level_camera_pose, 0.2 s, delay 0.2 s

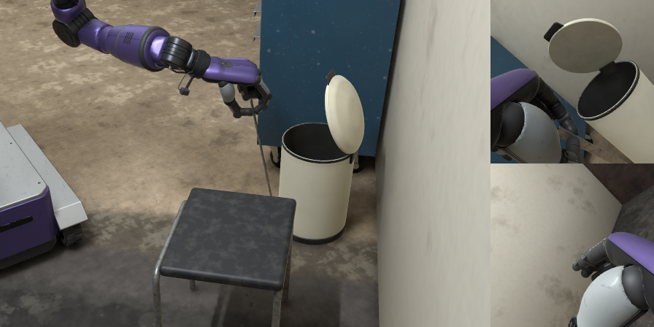R -589 717 908, 98 10 16, 15 7 -99, 168, tips 26 -19 216, 37 182 218, 7 183 219, -22 184 213, -49 181 180. L 47 963 1748, 35 92 16, -93 37 -6, 0, tips 28 -67 195, 32 -92 197, 11 -79 109, -18 -75 98, -39 -73 89. Camera 1369, 1 55 83, 100 -2 0
R353679477598510516515507401168t500500500i500500500m500500500r500500500l500500500 L512741687535592516407537494000t500500500i500500500m500500500r500500500l500500500

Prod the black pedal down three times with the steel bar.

L512735687536592516407537494000t504486494i502513493l501500500
